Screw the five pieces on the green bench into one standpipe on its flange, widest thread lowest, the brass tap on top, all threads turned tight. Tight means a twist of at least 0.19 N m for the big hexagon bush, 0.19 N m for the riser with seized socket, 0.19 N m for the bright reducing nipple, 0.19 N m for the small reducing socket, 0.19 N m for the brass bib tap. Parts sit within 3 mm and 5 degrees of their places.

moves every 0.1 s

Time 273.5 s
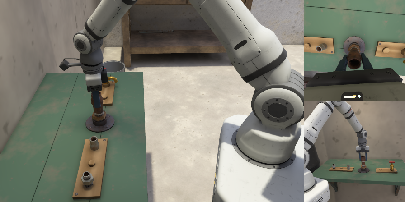C535 R457638442501600500490500599042e519516412

R500498499500536501510
R500498499500519501500
hold
R500499500500501500500
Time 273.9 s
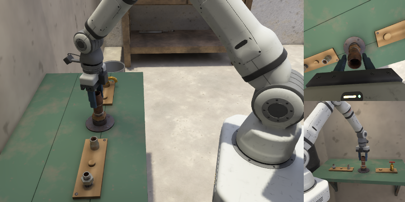C535 R457637442500600500523500597052e519515412

hold
hold
hold
hold
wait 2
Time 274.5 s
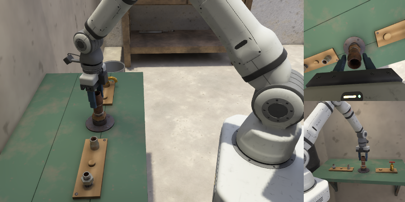C535 R457638442500600500523500597052e519516412

R501500499500482500500
R501500499500464500500
R500499500500449500500
R500499500500442500500
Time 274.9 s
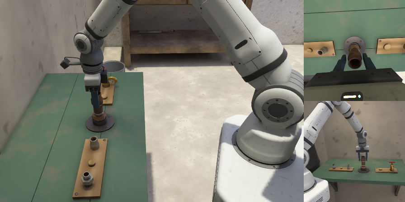C535 R457638442500600500481500598052e519516412

R500500500500437500500
R500500500500436500500
R500500500500437500500
R500499500500437500500
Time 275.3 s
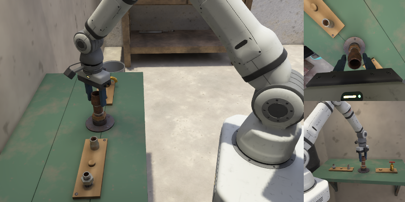C535 R457638442500600500412500548052e519516412

R500500500501437500500
R500500500501437500500
R501500500500437499500
R500499500500436499500
